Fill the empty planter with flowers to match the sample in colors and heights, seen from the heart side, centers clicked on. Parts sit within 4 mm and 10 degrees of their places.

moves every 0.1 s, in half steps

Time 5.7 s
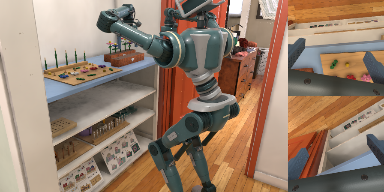C520 R537563666499600500422499438110e610519686 L473557612500600499422499438110e454515541

hold
R500496500 L500496500
R500486500e500486500 L500486500e500486500
R500472500e500470500 L500472500e500470500
R500458500e500458500 L500458500e500458500
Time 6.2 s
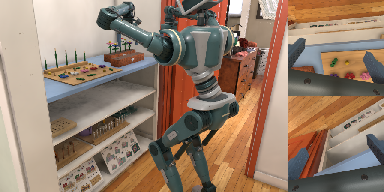C520 R537558666499600500422499438110e610516686 L473553612500600499422499438110e454512541

R500450500e500454500 L500448500e502454501
R500446500e499454498 L500446500e502454501
R500456500e500458500 L500456500e500458500
R500458500e500458500 L500458500e500458500
R500458500e500458500 L500460500e500458500
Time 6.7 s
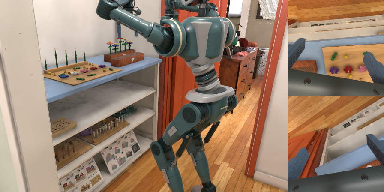C520 R537546666499600499422499438110e609504686 L473540612500600499422499438110e454500541

R500458500e500460500 L500460500e500460500
R500462500e500460500 L500462500e500460500
R500460500e500460500 L500460500e500460500
R500460500e500460500 L500460500e500460500
R500462500e500460500 L500460500e500462500
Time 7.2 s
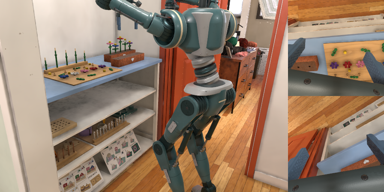C520 R537535666499600499422499438110e609493686 L473529612500600499422499438110e454490541

R500464500e500462500 L500462500e500462500
R500470500e499466502 L500470500e498464499
R500482500e501474502 L502484501e498472499
L500496500
hold
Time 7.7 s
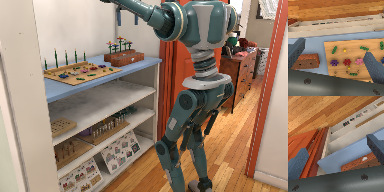C520 R537530666499600499422499438110e610486686 L473524612500600499422499438110e454482541

hold
hold
hold
R514524502 L490506483500494500500
R532554502 L480516464500486500500
R552586505 L473522452500480500500
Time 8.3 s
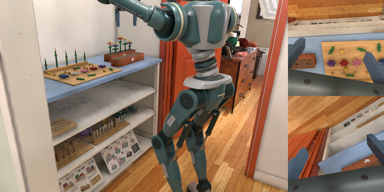C520 R540535666499600500422499438110e613489687 L471526609500600499425499434110e453484537

R566610507 L470524449500478500500
R575626507e576560509 L470526447500478500500
R577630506e578558502 L469526444500478500500
R579628506 L469526444500478500500
R579630506 L469526444500480500500
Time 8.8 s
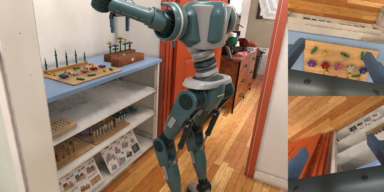C520 R560568668499600500422499438110e633505689 L463532594500600500440500420110e452493521

R579630508 L468526446498480499500
R577630506 L468526446498478499500
R576628503 L468526446500478500500
R576630501500498500500e548538475 L469526444500478500500
R575630497e532532479 L469526444500478500500
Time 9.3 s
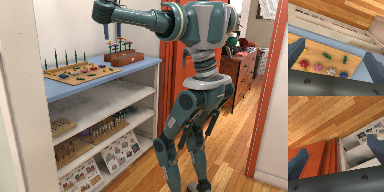C520 R581603669500600500422500437110e650519683 L454539580500600500457500410110e455505507

R573630490 L468526446499478502500
R570632479 L468526446498478501500
R569634472 L470526447498480499500
R567632466 L473522454500482500500
R564630461502502501500 L477518461500484500500
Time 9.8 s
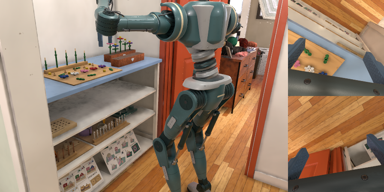C520 R600639662500600500423500437110e651531680 L446546566500600500475500403110e461515496

R561630456 L487510478
R559626455
R551604464
R539582471
R531570477
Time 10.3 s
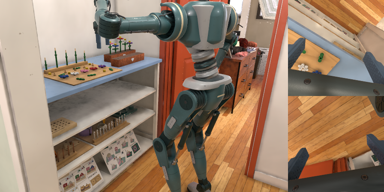C520 R614669651500600500422500437110e646550676 L444547564500600500479500402110e463517494

R529570476e518556453
R531570477e543560429 L500500500
R535570476e549560416
R533568478502498501500e539556415
R531562477e524548424
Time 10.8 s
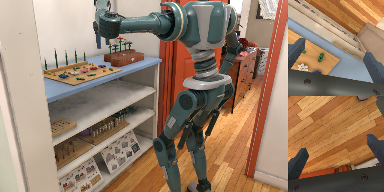C520 R623688644500600500422500437110e653565658 L444548563500600500479500402110e463517494

R525552482e512538439
R513530489500500500500e503522466
hold
hold
hold
hold
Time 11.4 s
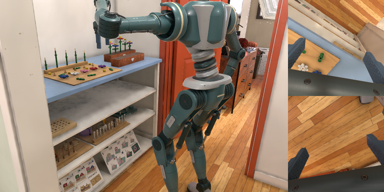C520 R626695641500600500423500437110e654571650 L444547564500600500479500402110e463517494

B505504494
B514510485
R500500500 B524517474
B532524465
B539528458
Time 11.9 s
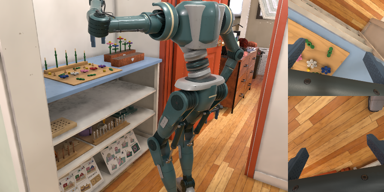C520 R621695641500600500418500442110e649570647 L434547576500600500472500404110e447517505

B543531454
B545532452
B544531452
B541529455
B536525461
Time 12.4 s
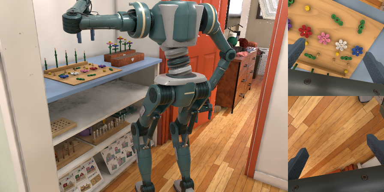C520 R605695641500600500410500457110e635570642 L410548609500600500456500410110e411516537

B528520469
B519514479
B509507489
hold
hold
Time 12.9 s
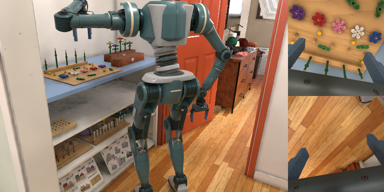C520 R600695642500600500407500464110e629570641 L402548624500600500450500414110e399516552

hold
hold
hold
hold
L515516506500506500460
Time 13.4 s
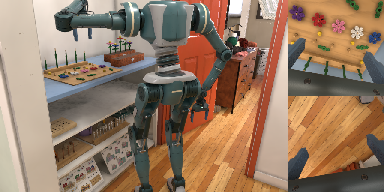C520 R600695642500600500407500464110e629570641 L403547623500600500450500414110e399517552

L533538515500514500460
L552560524500524500460
L567574530500530500460
L574582534500534500460
L576586534500534500460
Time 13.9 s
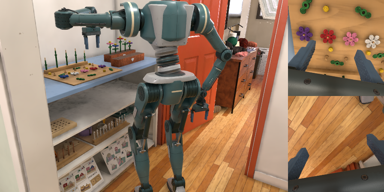C520 R600695642500600500407500464110e629570641 L417564630500600499432499427070e397514557

L576586534502534501460
L576586532502534499500
L574584532501534498500e490478595
L571578531501532498500e495484600
L555560527502526501500
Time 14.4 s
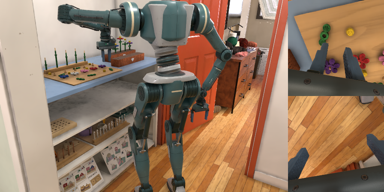C520 R600695642500600500407500464110e629570641 L436586638500600499413499451030e395509580

L539542516502518501500
L518522509
L505508503501502498500
hold
hold
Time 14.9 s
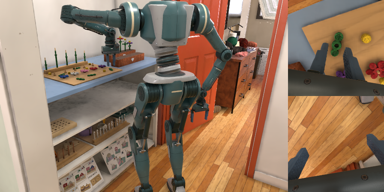C520 R600695642500600500407500464110e629571641 L442592640500600500409500458030e395510588

L498514501e499510502
L495528503e499520504
L496532501e499520504
L498526499e501516504
L500516500
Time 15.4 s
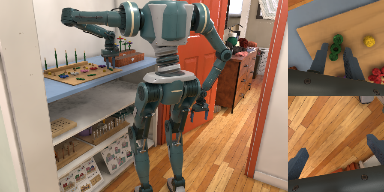C520 R600695642500600500407500464110e629570641 L441598641500600500409500458030e395513589

L499510502
hold
hold
hold
L501500498500500500470
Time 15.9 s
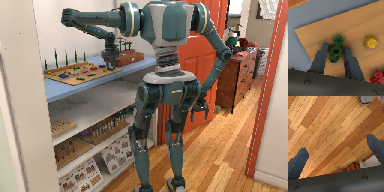C520 R600695642500600500407500464110e629570641 L441599641500600500409500458029e395514589

hold
hold
hold
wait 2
L500490500
L497480503501500502500
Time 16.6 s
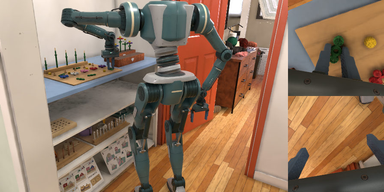C520 R600695642500600500407500464110e629571641 L441598641500600500409500458020e395514589

L484468514503498503500
L465462530507494504500
L439456552509492506500
L415454571509494506500
L403454580509494506500
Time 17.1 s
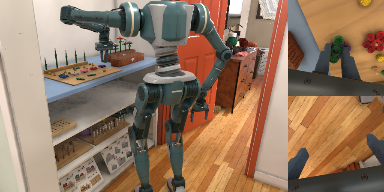C520 R600695642500600500407500464110e629571641 L426587653496600507412499453020e395511586

L400454582511492507500e503482513
L400452582511492507500e504482524
L401452580511492507500e505482528
L403454580511492507500
L406456577511492507500
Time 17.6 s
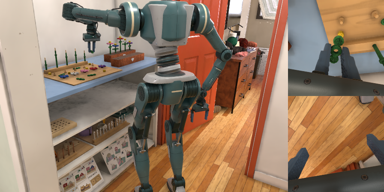C520 R600695642500600500407500464110e629570641 L401574675490598515415500447020e396506592

L424464561509494506500
L446474542507496506500
L472488522
L492496508
hold
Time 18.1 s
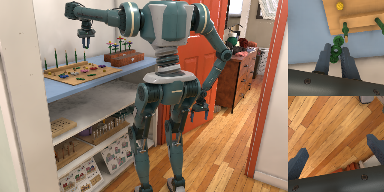C520 R600695642500600500407500464110e629570641 L391569683487597519417500445020e397505598

hold
hold
hold
L495504486
L490508475501500498500
L488510474
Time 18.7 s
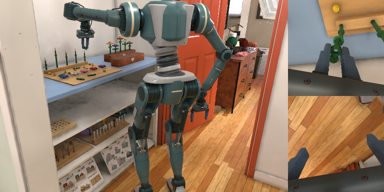C520 R600695642500600500407500464110e629570641 L390570680488597519417500445020e397506595

L492510483
L498512493
L499516498
L500518500
L500518500
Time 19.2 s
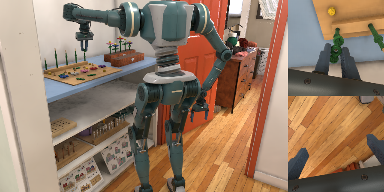C520 R600695642500600500407500464110e629570641 L389574679488597519417500445020e396508594

L502518499
L501516496
L501514498
L500512500498500499500
L500510500489500493500
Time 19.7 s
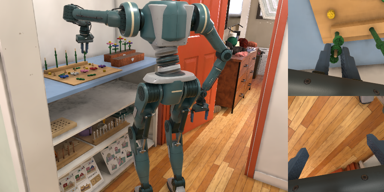C520 R600695642500600500407500464110e629570641 L389578678488598517417500445020e396509594

L498508499481500487500
L497508503475500483500
L497506503475500485500
L499504502484500492500
L500502500495500497500
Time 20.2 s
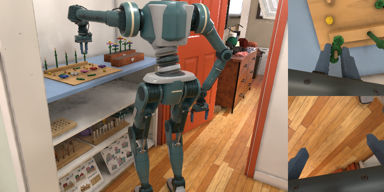C520 R600695642500600500407500464110e629570641 L389580679500600500417500445020e399510605

hold
hold
hold
L500510500
L500522500
L500524500e501504502
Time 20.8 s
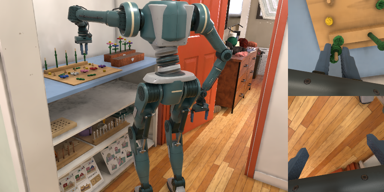C520 R600695642500600500407500464110e629570641 L389582678500600500417500445020e399511606

L500516500500500500510e501500502
Le501496502
hold
hold
L500498500
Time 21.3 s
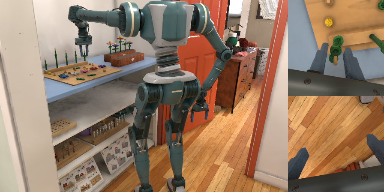C520 R600695642500600500407500464110e629570641 L389584679500600500417500445030e399510606

L500488500
L502476501500498500500
L505472497500488500500
L513478491500476500529
L540498473500462500500
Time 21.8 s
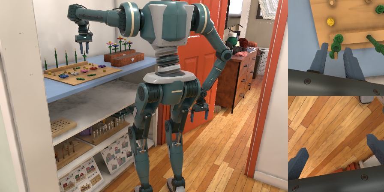C520 R600695642500600500407500464110e629570641 L390579678500600500422500438034e399508604

L569518456500448500500
L590530441502438499500
L600536433501432498500
L601536431501432498500
L593532437501438498500e495502470
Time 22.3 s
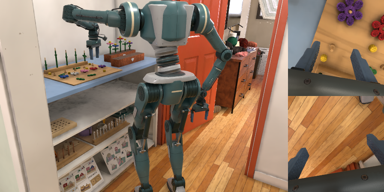C520 R600695642500600500407500464110e629570641 L413586662500600501466500406059e396509592

L573526451501452498500e498502483
L550516467499466498500
L525510482499482498500
hold
hold
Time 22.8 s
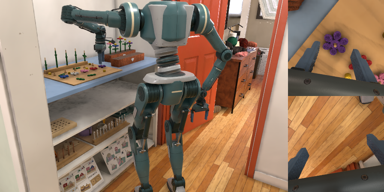C520 R600695642500600500407500464110e629571641 L424590654500600501492501400059e395510589

hold
L501514502
L501526502499498502500
L499530502
L500526500500500500500
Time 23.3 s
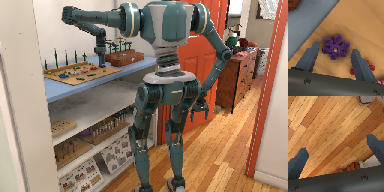C520 R600695642500600500407500464110e629571641 L424595655500600500493500400059e395511591

L500518500
L500510500
L500504500
hold
L500500500500500500477
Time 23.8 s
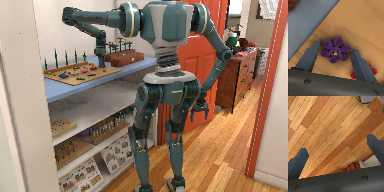C520 R600695642500600500407500464110e629571641 L424597654500600500493500400059e395512591

hold
hold
hold
hold
hold
L500484500
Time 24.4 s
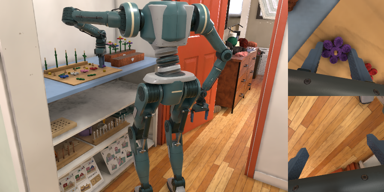C520 R600695642500600500407500464110e629571641 L424597654500600500493500400047e395512591

L500470500
L498466501
L493470504500498500500
L469464517498494499500
L443454529498492499500
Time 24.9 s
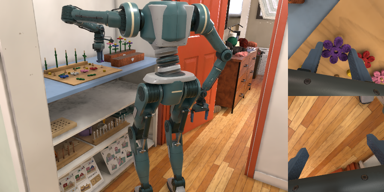C520 R600695642500600500407500464110e629571641 L419587657500600500495500400047e395510589

L422444540500492500500
L410440545499492502500e503478511
L405436548499492502500e506476524
L405438548499492502500e508480533
L410442545499492502500e509486535
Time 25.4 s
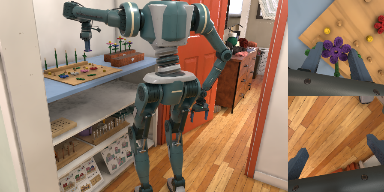C520 R600695642500600500407500464110e629571641 L396571669500600500503500400047e396505594

L419450541499492502500e512486542
L443480529
L469506515
L488514505
L496504501502498501500
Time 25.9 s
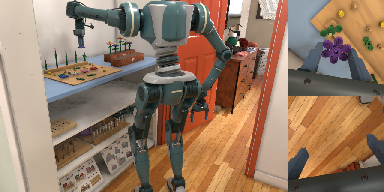C520 R600695642500600500407500464110e629571641 L386568675500600499505499400047e398504601

L500500500
hold
hold
hold
L510508511
L519514522
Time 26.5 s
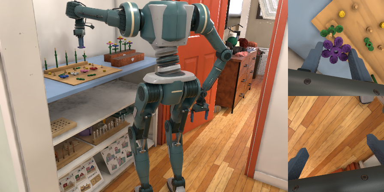C520 R600695642500600500407500464110e629571641 L386568675500600500506500400047e398505601

L519516523
L511516515
L505514505
L502512501
L500510500
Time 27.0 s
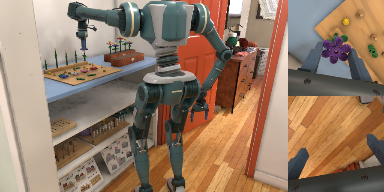C520 R600695642500600500407500464110e629571641 L389572679500600500506500400047e399506605

L500510500
L500512500
L500512500
hold
hold
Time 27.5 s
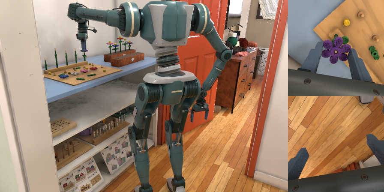C520 R600695642500600500407500464110e629571641 L389575679500600500506500400047e399507605

hold
L500508500
L500514500
L500514500
L500510500500500500511
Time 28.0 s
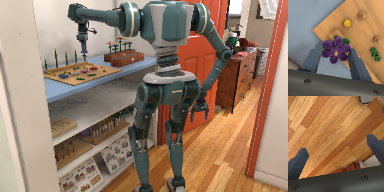C520 R600695642500600500407500464110e629571641 L389577679500600500506500400047e399508605

hold
hold
hold
L500498500
L500490500
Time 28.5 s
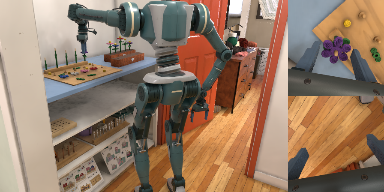C520 R600695642500600500407500464110e629571641 L389577679500600500506500400058e399508605

L501480498500500500470
L505468495
L511464488500498500500
L534482463500496500500
L558506435500494500500
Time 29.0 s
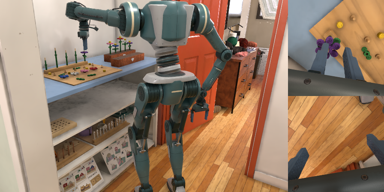C520 R600695642500600500407500464110e629571641 L394572673500600500508500400028e398505600

L571526419500494500500e483500421
L576536414499494498500
L578540413499494498500
L578542413
L578542413501496498500
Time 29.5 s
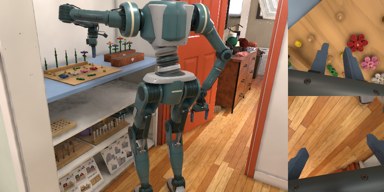C520 R600695642500600500407500464110e629570641 L414581650499600500513500401028e395509581

L578540415499494498500
L576540414499494498500
L571536419500494500500
L558528436
L540520457499498498500
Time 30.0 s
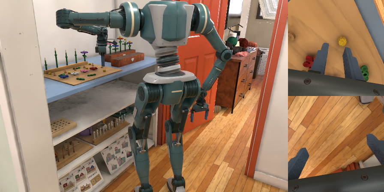C520 R600695642500600500407500464110e629570641 L431590630499600501518501402028e395514567

L521512476499498498500
hold
hold
hold
L498514501
